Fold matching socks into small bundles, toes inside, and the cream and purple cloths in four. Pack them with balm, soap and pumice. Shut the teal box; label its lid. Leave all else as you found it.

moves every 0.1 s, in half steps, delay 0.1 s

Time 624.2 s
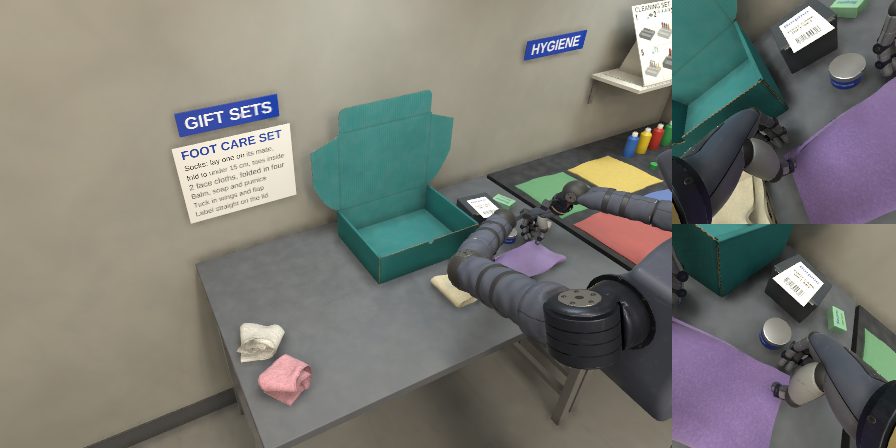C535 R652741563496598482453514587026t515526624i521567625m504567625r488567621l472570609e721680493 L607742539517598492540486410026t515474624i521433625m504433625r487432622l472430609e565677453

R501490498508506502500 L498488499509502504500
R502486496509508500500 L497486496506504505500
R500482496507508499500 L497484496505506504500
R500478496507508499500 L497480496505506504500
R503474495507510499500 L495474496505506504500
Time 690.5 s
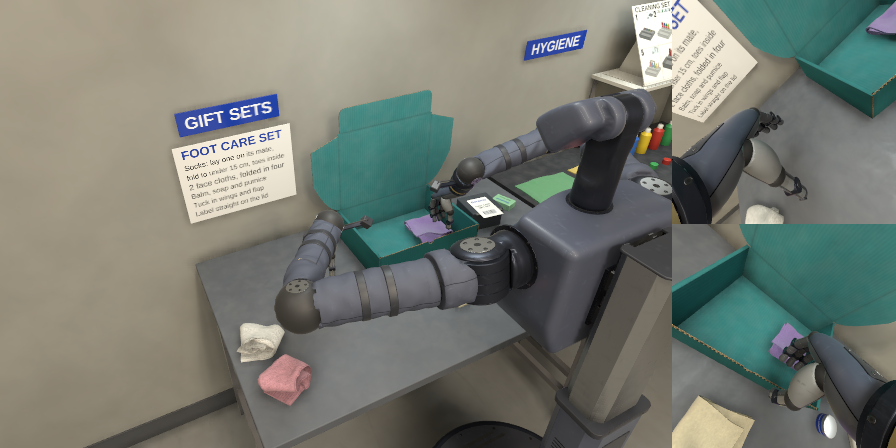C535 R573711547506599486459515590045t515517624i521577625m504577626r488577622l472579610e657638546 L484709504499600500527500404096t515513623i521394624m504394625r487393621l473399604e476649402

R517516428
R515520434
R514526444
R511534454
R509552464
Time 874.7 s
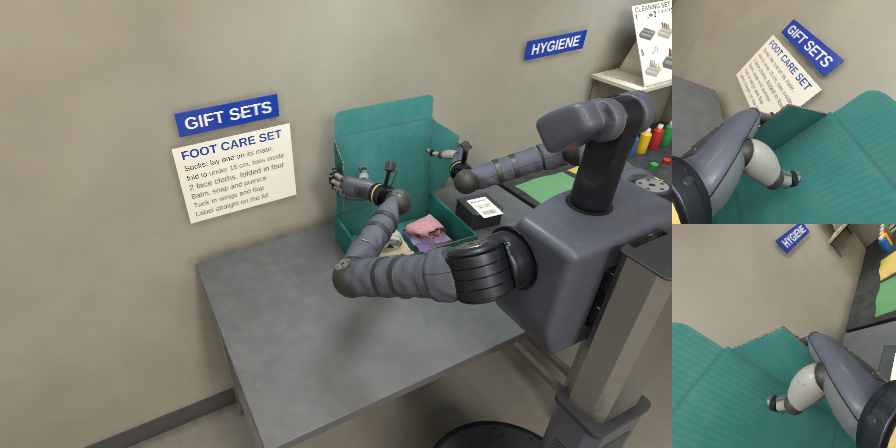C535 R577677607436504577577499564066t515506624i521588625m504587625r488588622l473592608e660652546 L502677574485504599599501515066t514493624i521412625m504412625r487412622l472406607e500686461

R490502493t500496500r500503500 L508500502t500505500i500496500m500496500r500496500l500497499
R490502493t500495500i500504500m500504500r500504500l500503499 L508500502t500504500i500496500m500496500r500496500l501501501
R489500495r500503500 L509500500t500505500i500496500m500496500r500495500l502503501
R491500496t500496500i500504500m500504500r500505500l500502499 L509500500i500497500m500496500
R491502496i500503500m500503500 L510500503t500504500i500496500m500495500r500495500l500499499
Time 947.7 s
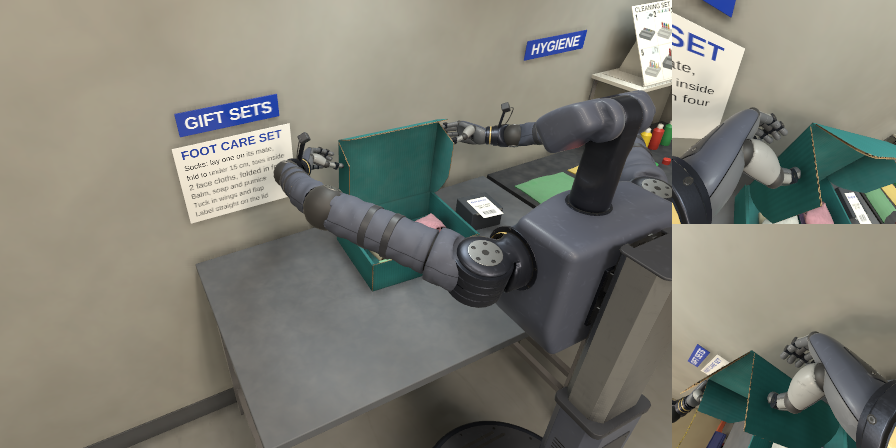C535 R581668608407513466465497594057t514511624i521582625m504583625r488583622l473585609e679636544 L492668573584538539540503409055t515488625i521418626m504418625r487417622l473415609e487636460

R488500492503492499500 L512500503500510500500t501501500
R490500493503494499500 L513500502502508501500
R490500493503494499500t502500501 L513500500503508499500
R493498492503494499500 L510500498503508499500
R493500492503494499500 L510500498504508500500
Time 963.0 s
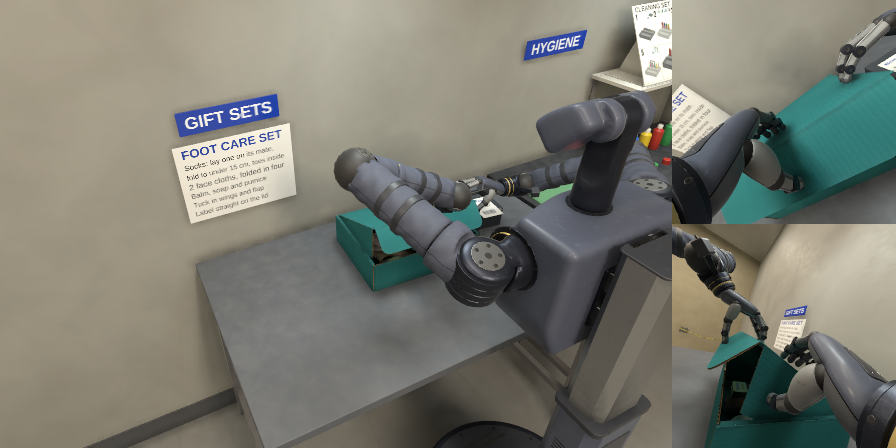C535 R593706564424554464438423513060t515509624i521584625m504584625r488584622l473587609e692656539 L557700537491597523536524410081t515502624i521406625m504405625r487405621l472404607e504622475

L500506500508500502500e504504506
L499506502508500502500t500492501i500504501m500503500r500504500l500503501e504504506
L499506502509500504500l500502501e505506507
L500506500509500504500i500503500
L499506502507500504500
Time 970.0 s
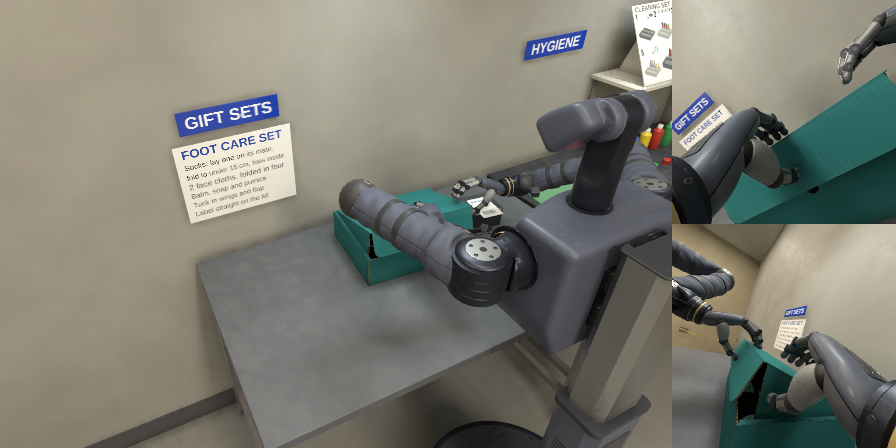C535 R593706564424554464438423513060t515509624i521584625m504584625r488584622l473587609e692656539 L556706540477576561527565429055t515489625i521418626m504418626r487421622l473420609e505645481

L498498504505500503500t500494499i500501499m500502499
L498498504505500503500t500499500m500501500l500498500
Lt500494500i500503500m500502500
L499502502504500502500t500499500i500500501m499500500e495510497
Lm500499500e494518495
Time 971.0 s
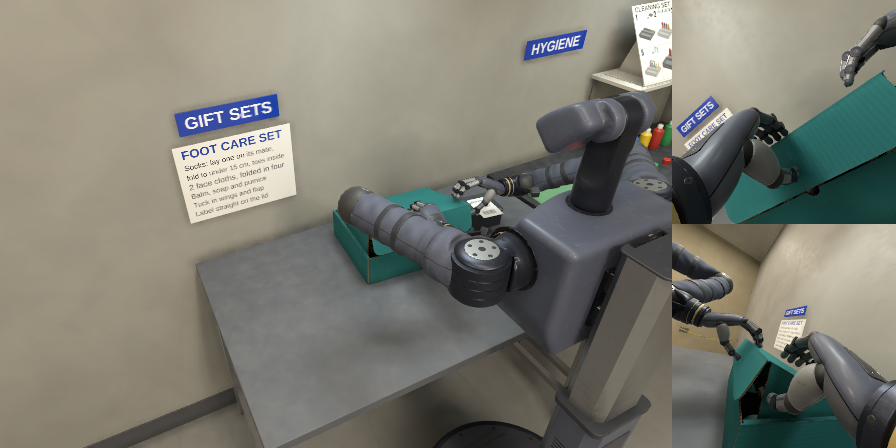C535 R593706564424554464438423513060t515509624i521584625m504584625r488584622l473587609e692656539 L556706541475572565525570433053t515487624i521420625m504420625r487419622l473418609e505650480

hold
R504500502503498499500t500501500i500499500m500499500l500499500
R509500504i500499500r500498500l500498500 Lt501497500
R513500506504498500500t500507500i500497500m500498500
R516500508505498498500t500504501i500497500m500497500r500497500l500498500
R519500511507498499500t500505500m500498500r500497500l500497500 Lt500497500
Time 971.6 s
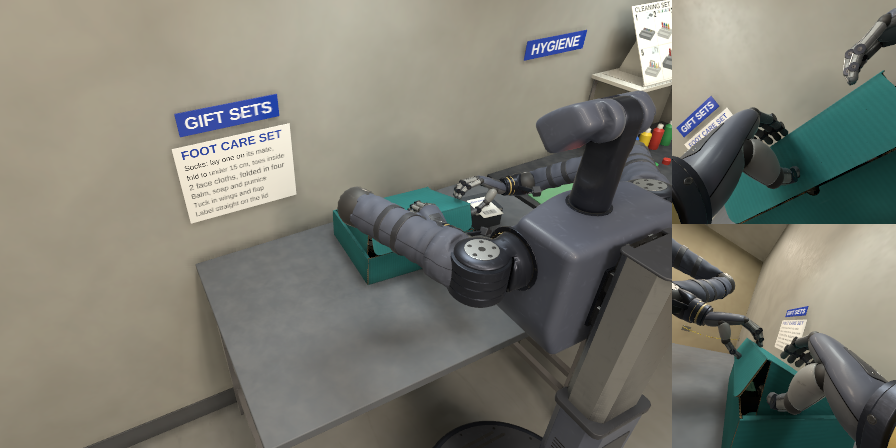C535 R594706565425555465438422511058t515511624i521583625m504583625r488583622l473585609e693656539 L555706541475571565525570433052t515487624i521420625m504420625r487419622l473418609e505650480

R522500513509498500500t500509499i500495499m500496499r500495500l500495500
R522502515510498498500t500500499i500499500m500499500
R520502514510496498500t500505500i500496500m500497500r500495500l499495500
R515502514510496498500t500501501m500497501l499498500
R510502512510496498500t500503501i500495500m500495500r500495500l500496500
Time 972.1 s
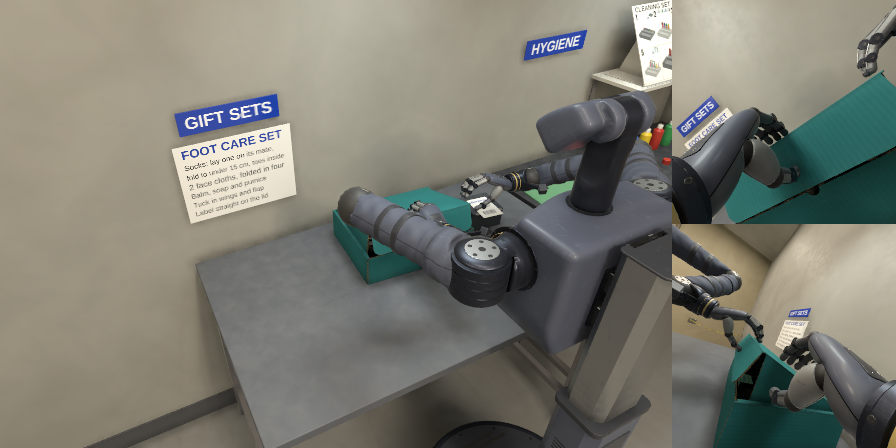C535 R600706568426559468437423503047t515517624i521579625m504580625r488577622l473579609e694655538 L555706541475571565525570433052t515486624i521420625m504420625r487419622l473418609e505650480

R505502509512496499500t500503500i500495500m500495500l500496500 Lt501497500
R500504509512496499500t500504500i500495500m500494500r500496500l500495500
R494506513510496498500t500501500i500499500m500499500
R490506515510496498500t500506499i500498499m500499499r500497500l500497500e478498509
R489510519512496499500t500502500i500497500m500496500e472502511
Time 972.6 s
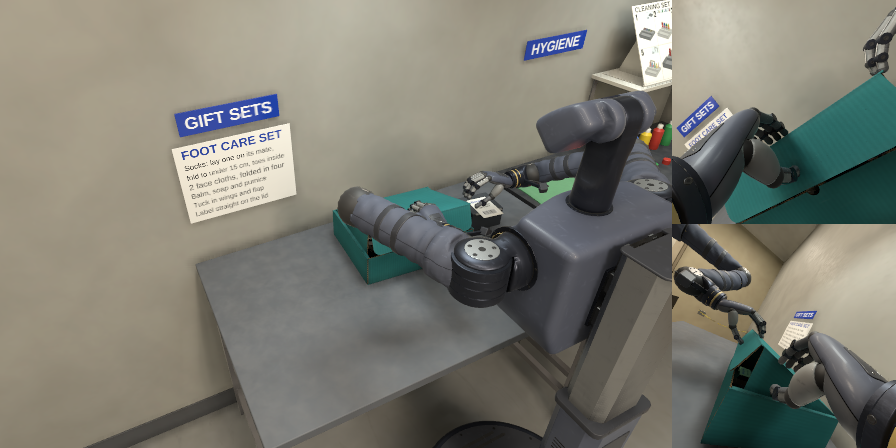C535 R601707572428563471436424492035t515522624i521572625m504572626r488571622l472573609e692655539 L555706541475571565525570433051t515486624i521420625m504420625r487419622l473418609e505650480

R486512520512498499500t500503499i500498500m500498500r500497500l500497500e469504514
R486516520510498498500t500508499i500496500m500497500e468502511
R485514522510496498500t500503500i500496500m500495500r500497500l500497500e460502514
R485518517512496499500t500499501i500499500m500498500e463506511 Lt500498500
R487518514512498499500t500501500i500498500m500498500r500497500l500497500
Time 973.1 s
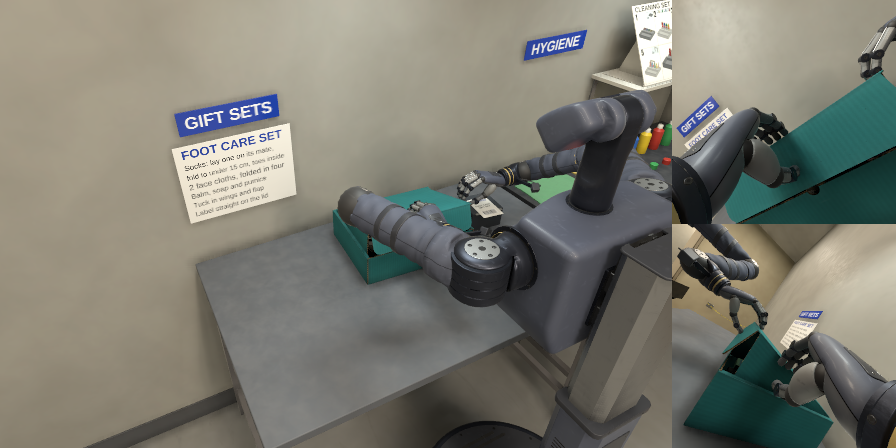C535 R598711577430567475435426483023t515530623i521567625m504569625r488567622l472569609e682655542 L555706541475571565525570433051t515486624i521420625m504419625r487419622l473418609e505649480

R491518509510498498500t500501500i500498500m500497500l500498500
R493516505507498499500t500504499i500498500m500498500
R492518503504498500500t501511497i500495499m500496499 Lt500499500
R492520498t500501500i500499500m500499500
R495522497t500506499i500497499m500498499
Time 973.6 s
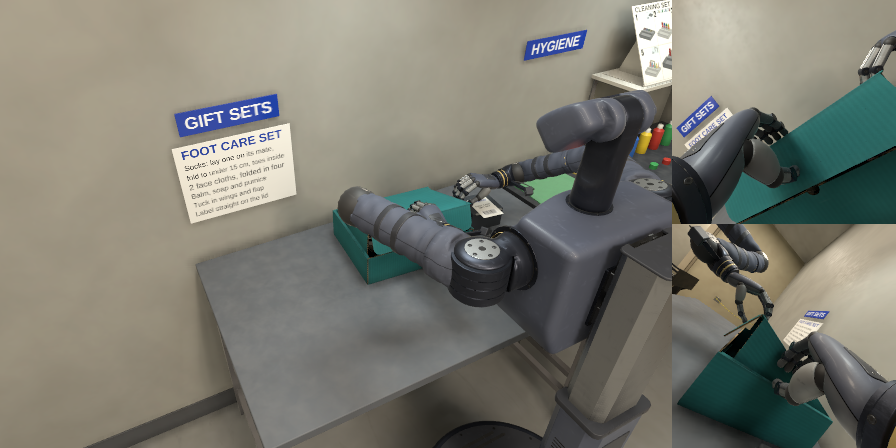C535 R595716580431569479435428475017t516532623i521564625m504565625r488565622l473567609e677658543 L555706541475571565525570433051t515486624i521420625m504419625r487419622l473418609e505649480

R495520497t499496501i500501500m499500500
R494518499t499495502i500501501m500501501
R494516499m500502501
R495512497
R495508497t500499500m500503501 Lt501499500
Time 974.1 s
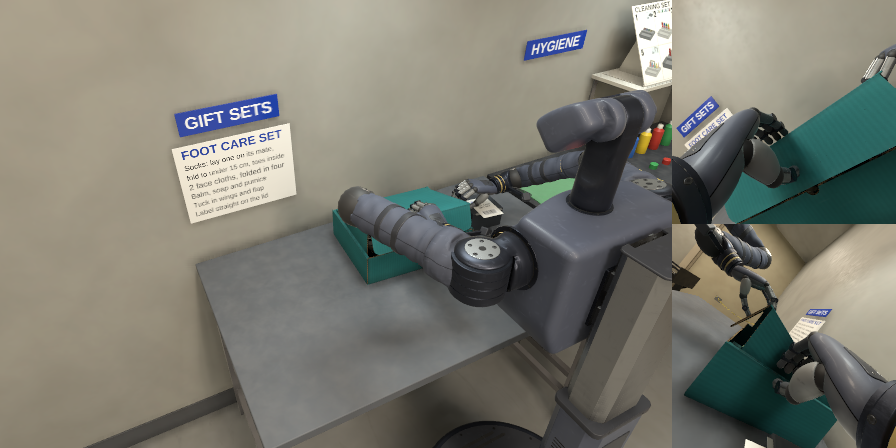C535 R594720579431569479435428475017t515531624i521564625m504563625r488565622l473567609e674662543 L556706541475571565525570433051t514486624i521420625m504419625r487419622l473418609e505649480

R495506497
Lt502499500
Rm500503501
hold
hold
R495502497501502503500 Lt502498500
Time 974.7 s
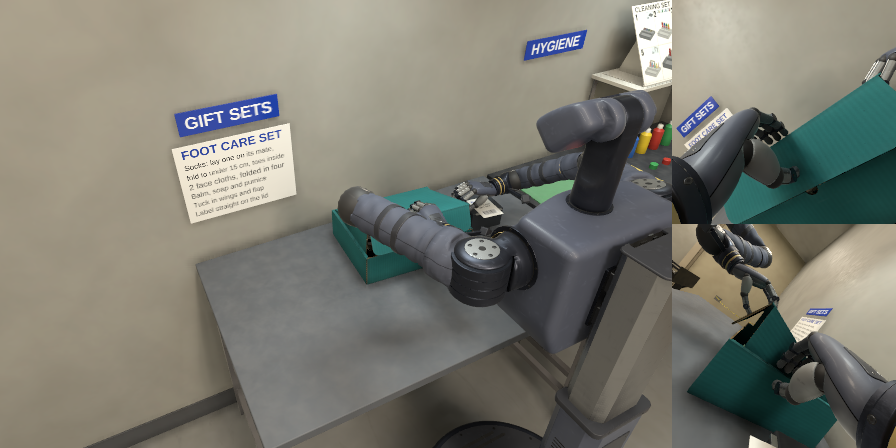C535 R594722579431569480435428475020t515529624i521564626m504564625r488565622l473567609e674663543 L556706541475571565525570433052t514487624i521420625m504420625r487419622l473418609e505649480

R495504497501504507500m500503501
R495506496500506509500
R497508496502506510500 Lt502498500
R497508496502506510500m500503501
R495506496501504507500 Lt502498500
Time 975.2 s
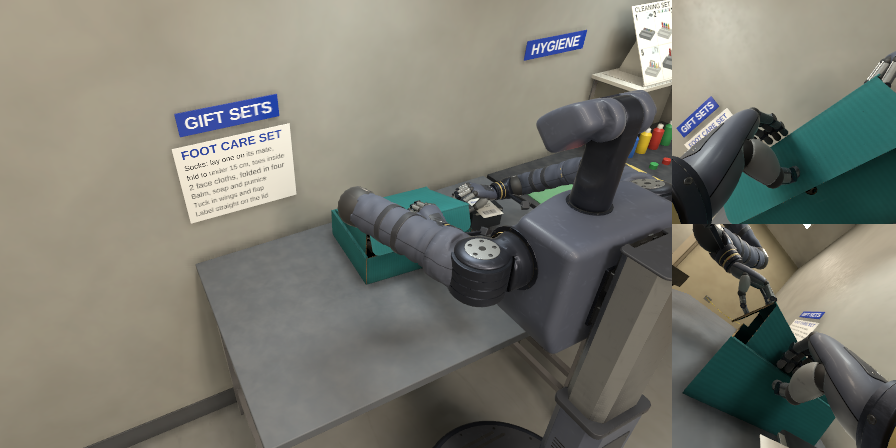C535 R593723579424564484440423477020t515529624i521564626m504565626r488565622l473567609e675665542 L556706541475571565525570433052t515486624i521420625m504420625r487419622l473418609e505649480

R497504496500502504500
Rm500501500
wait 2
Rm500501500
R498506499
R498512499
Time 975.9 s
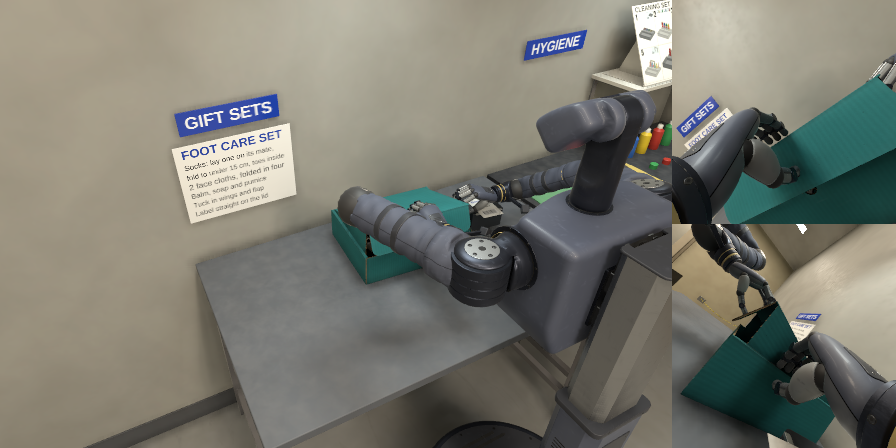C535 R593723579422561485442421478020t515529624i521564626m504565625r488565622l473567609e676667542 L555706541475571565525570433052t515486624i521420625m504420625r487419622l473418609e505649480

R497516501m500500501
R497518501
Rm500498500
R496516498i500497499
Ri500496499m500496499
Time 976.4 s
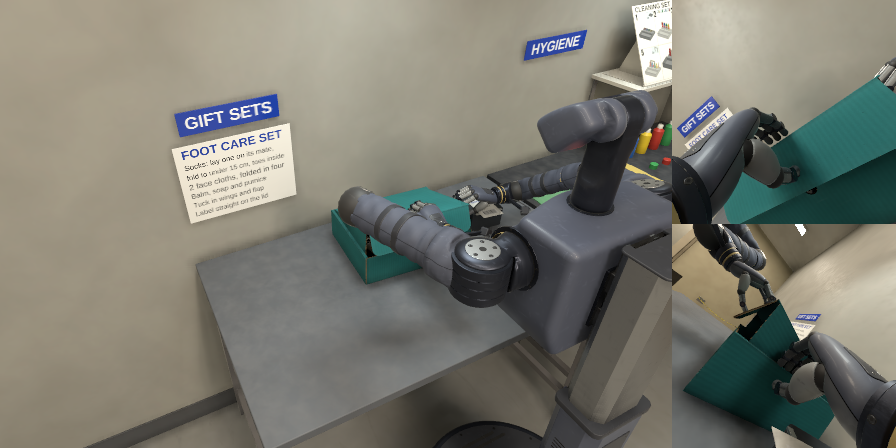C535 R593725579422560485443421478023t515529624i521567626m504567626r488565622l473567609e675669541 L556706541475571566525570433052t515486624i521420625m504420625r487419622l473418609e505649480

hold
R496518498i500495499m501495499
Ri500494499
Rm501494498
Ri500493499m500493498
hold
Ri500493499m500492498 Lt501499500
hold
R498520499i500492498
Rm501492497 Lt500499500
hold
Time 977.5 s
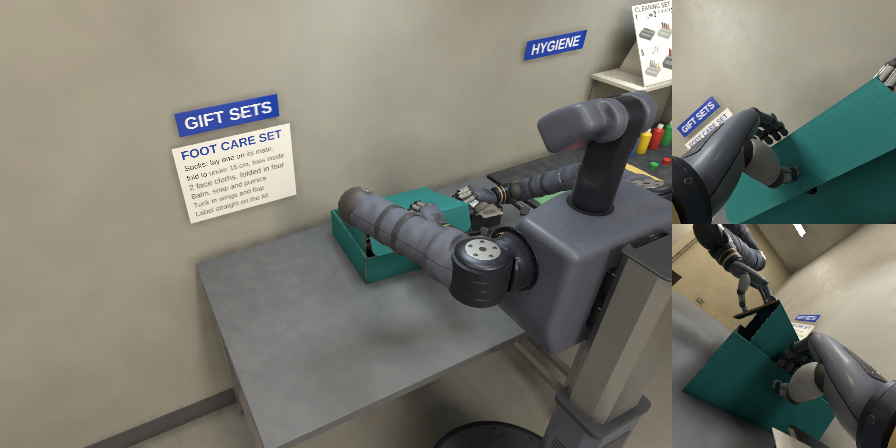C535 R593725579421560485444420478022t515529624i521566626m504566626r488565622l473567609e674669541 L556706540475571566525570433051t516486624i521420625m504420625r487419622l473418609e505649480

R498520499i500492498m501491497 L497502505
L497504505
L498504508
Ri500492498m500491497 L497504510
L497504510
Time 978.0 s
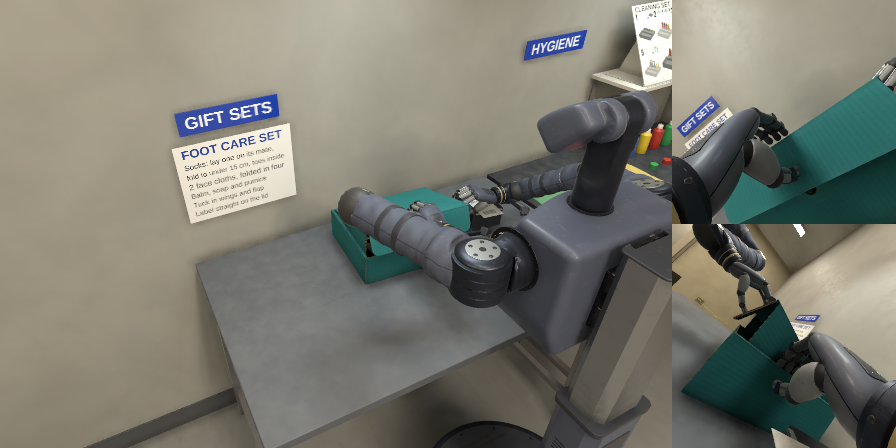C535 R593724579421560485444420478021t515529624i521565625m504565626r488565622l473567609e674669541 L555706541475571565525570433052t515486624i521420625m504420625r487419622l473418609e505650480

Rm500491497 L497504512499500497500
L497504512
Rm501491497 L497504512500500500500
Ri499492499 L497504512
Rm501490497 L497504512
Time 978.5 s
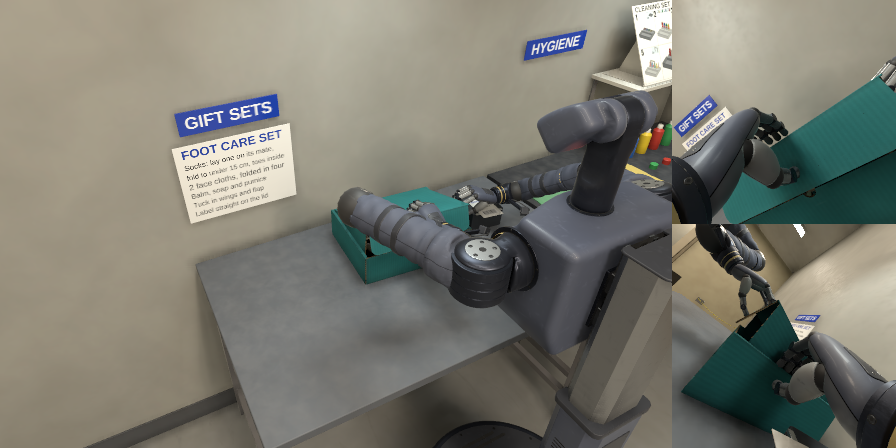C535 R593724579421559485444420478021t515529624i522565625m504565625r488565622l473567609e674669541 L555706542476572565525569433053t514487624i521420625m504420625r487419622l473418609e504650480

L497504512
L497504512t502497501
Ri500492498 L497504512
L496504513
Ri500493498 L496504513e503492504
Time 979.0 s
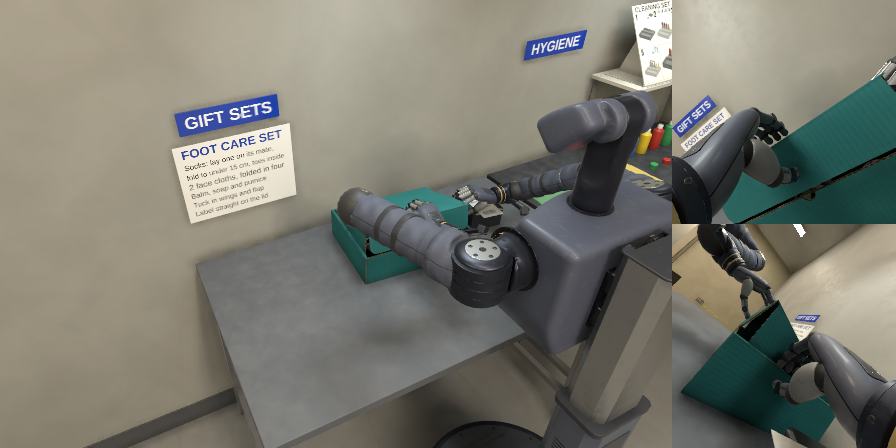C535 R593724579421560485444420478020t515529624i521564626m504565626r488565622l473567609e674669541 L555706544476572565525569433053t514487625i521420625m504420625r487419622l473418609e504650480

R500520500m500491496 L496504513t503496500e503492504
Rm500491496 L497502512
R500522500 L497502512t503495499
Ri499494498
L497502510
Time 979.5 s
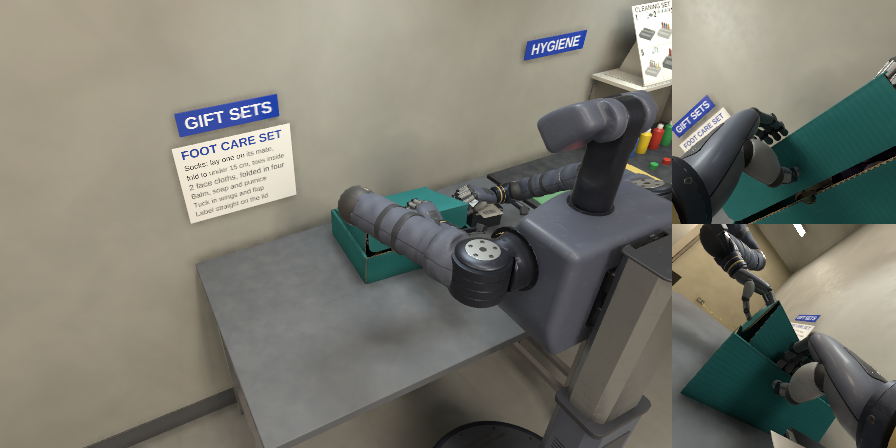C535 R592724579421560485444420478019t515529624i521563625m504564625r488565622l473567609e674669541 L554707545476572565525569433053t515487625i521420625m504420625r487419622l473418609e505649481

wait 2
Lt503495500
hold
Ri500495499 Lt503494500
hold
Ri501495499
L498504508
L498506508502500501500
L499508506504500502500
Rm501492497 L499510506t503495500
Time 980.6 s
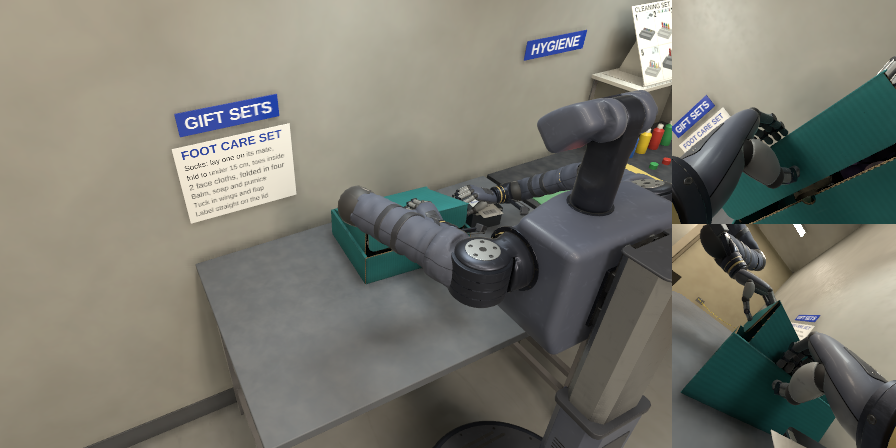C535 R593724579421560485444420478020t515529624i521564625m504564625r488565622l473567609e674669541 L554707546476572565525570433051t515486624i521420625m504420625r487419622l473418609e505649481

Ri500495499 L499512506504502500500
L499512506e496524494
L499512506504500502500t503498500e495528493
Ri499495499 L499514506504500502500e498528495
L500514504504500502500e498526495
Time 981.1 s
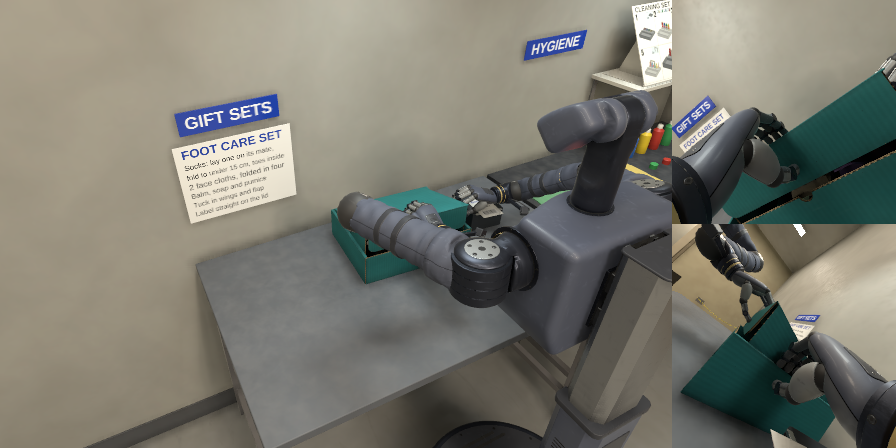C535 R593724579421560485444420478020t515529624i522564625m504564625r488565622l473567609e674669541 L554709545475570568524572435049t515484624i521420625m504419625r487419622l473418609e504653480

L500512504504500502500t502499500e499530493
L500512504504500500500e499528493
Ri500495498 L500512504504500500500t502500500m500501500e501526494
Rm501491497 L500512504504500502500i500501500e504520497
L500512504504500502500t502500500
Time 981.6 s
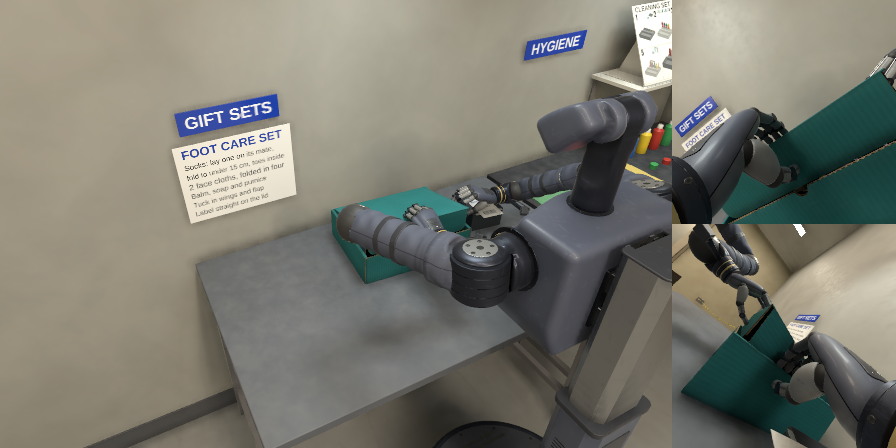C535 R593724579421560485444420478020t515529624i521564625m504565625r488565622l473567609e674669541 L554711545475567570523574437050t515485624i521420625m504419625r487419622l473418609e503660478

R501520498 L500512504504500502500
Ri500495499 L500510504504500502500e500518496
Rm500490497 L500510504t502500501e496526489
L498508504503500499500e496522489
hold
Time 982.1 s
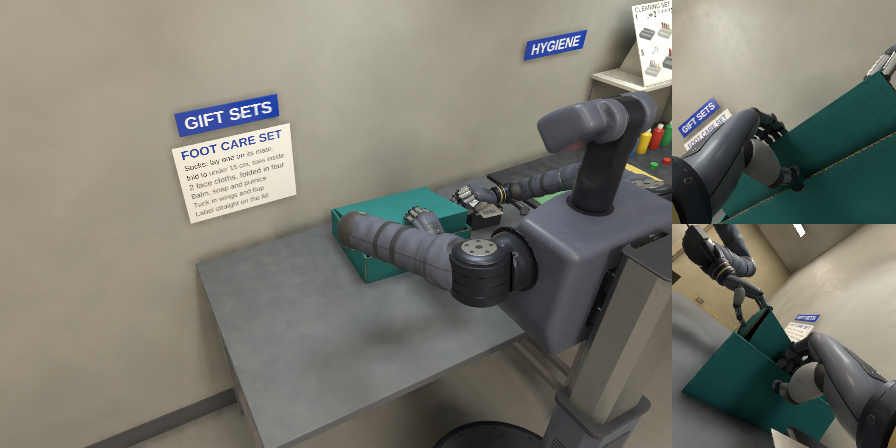C535 R593724579421560485444420478020t515529624i521565625m505565626r488565622l473567609e675669541 L555713545474565572522576439051t515486624i521420625m504420626r487419622l473418609e503664477

hold
R500522500i500495500
hold
Rm500490496 Lt501498500
hold
L499502506498500499500i500499500m500499500l500499500
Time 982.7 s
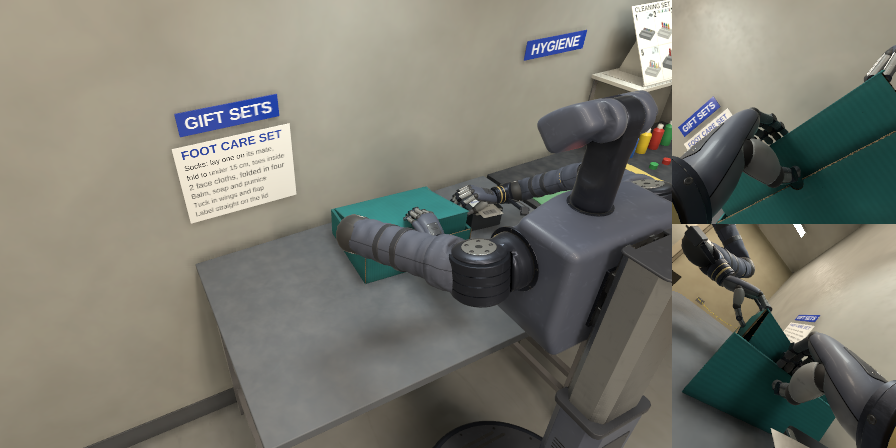C535 R593724579421560485444420478020t515529624i521564626m504565626r488565622l473567609e674669541 L554713545474564572522577440052t516487625i521420625m504420626r487419622l473418609e503665476

L500502504496500500500
L500502504496500500500t501499500r500499500
L500502504496500498500
Ri500495498 L498502504495500497500t500500499i500499500m500499500r500498500l500499500
L498502504493500496500t500500499
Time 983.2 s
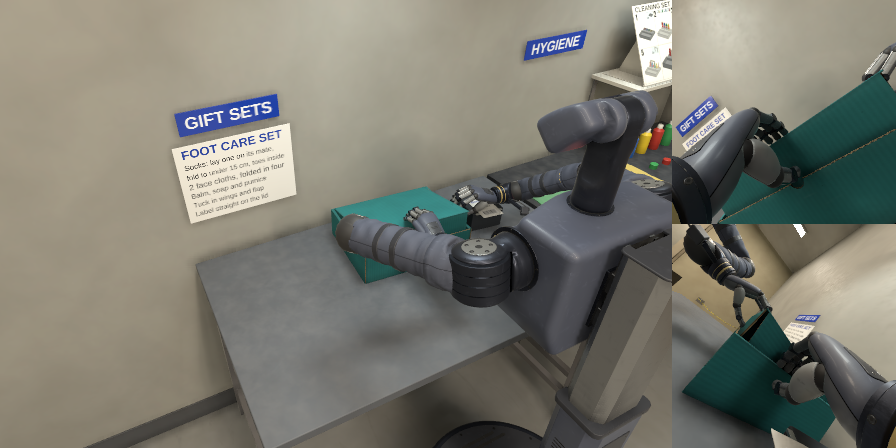C535 R593724579421560485444420478020t515529624i521564626m504565626r488565622l473567609e674669541 L555713544474567570523574437053t515487625i521419625m504419626r487419622l473417609e503665476

Rm501489495 L501502503493500496500t500501500i500498500m500498500r500498500l500498500
L499502502492500498500
L499502502490500497500t500502500i500498500m500498500r500498500l500498500
L500502500491500496500t500502500
L501504498491500496500t500502500i500498500m500498500r500498500l500499500
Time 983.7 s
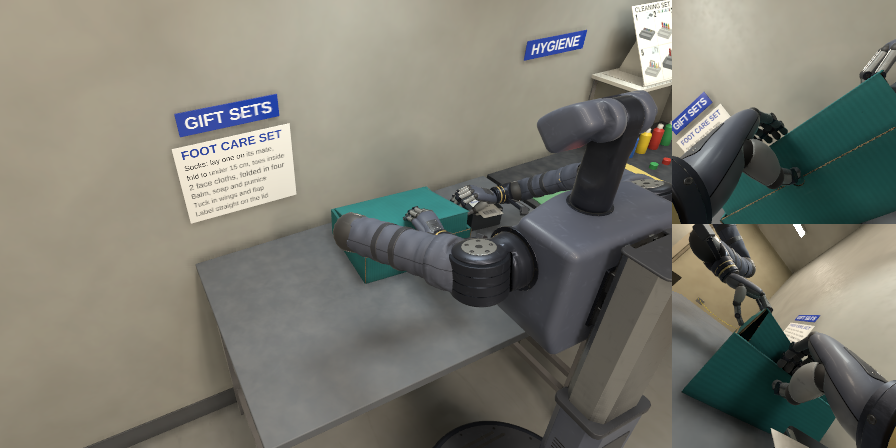C535 R593724579421559485444420478020t515529624i521564625m504565625r488565622l473567609e674669541 L555713544476572565525570433057t515489624i521417625m504417625r487417622l473414609e501663475

L500504500490500497500t500502500l500499500
L500504500490500497500t500502500i500499500m500499500r500498500l500499500
Ri500495499 L500504500490500497500l500499500
L501504498490500497500t500502500i499500500m500500499l500499500
Rm500488496 L501506498493500496500l500499500
